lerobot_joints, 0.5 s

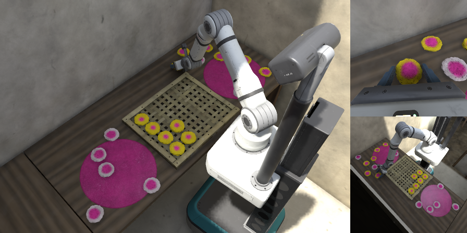R joints 23 52 109 2 -26 0, 660 -259 38, 65 -29 -70, -42 -91 -1, 72. Torso joints 544. Base. Camera -155 822 1360, 36 -47 -80, -79 -62 1
{"j1.pos": 23.0, "j2.pos": 51.8, "j3.pos": 109.2, "j4.pos": 1.8, "j5.pos": -26.5, "j6.pos": 0.0, "grip.pos": 65, "t1.pos": 544.3, "forward.pos": 0.0, "left.pos": 0.0, "turn_left.pos": 0.0}

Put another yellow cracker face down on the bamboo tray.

{"j1.pos": 18.2, "j2.pos": 37.8, "j3.pos": 114.1, "j4.pos": 13.8, "j5.pos": -0.7, "j6.pos": 1.1, "grip.pos": 63, "t1.pos": 544.3, "forward.pos": 0.1, "left.pos": 0.0, "turn_left.pos": 0.0}
